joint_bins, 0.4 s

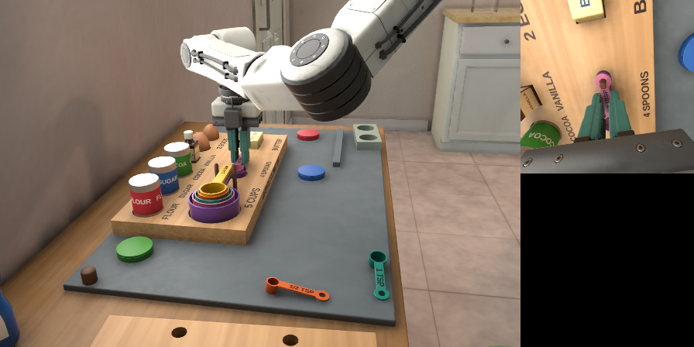R joints -50 52 93 97 -52 -92 -138, 744 -69 66, 0 0 -100, -100 0 0, 12. Torso joints 528. Base. Camera 502 810 436, 20 -89 -41, -98 -20 -4

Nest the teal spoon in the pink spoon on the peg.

128 128 128 128 128 128 128 73 128 128 128 128
